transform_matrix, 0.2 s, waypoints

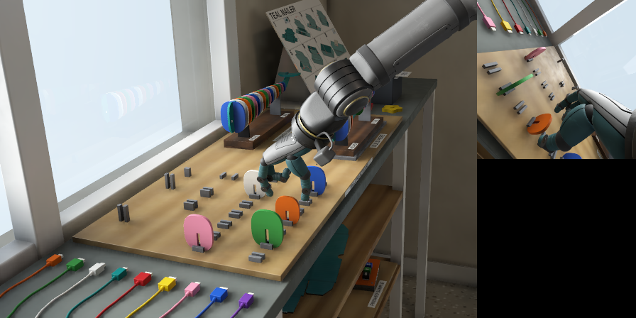R 517 135 67, 0 -26 -97, 100 0 0, 31, tips 13 9 104, 13 69 105, 5 37 63. Base. Camera 167 987 457, 43 -84 -34, -90 -43 -6
matrix: -0.003 1.000 -0.003 0.517 0.966 0.003 -0.260 0.135 -0.260 -0.004 -0.966 0.067; gripper: 0.031; thumb: 0.013 0.009 0.104; index: 0.013 0.069 0.105; middle: 0.005 0.037 0.063
base: 0.000 0.000 0.000

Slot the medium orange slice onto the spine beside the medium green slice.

matrix: -0.004 1.000 -0.002 0.517 0.966 0.003 -0.259 0.136 -0.259 -0.003 -0.966 0.046; gripper: 0.032; thumb: 0.013 0.008 0.104; index: 0.013 0.070 0.105
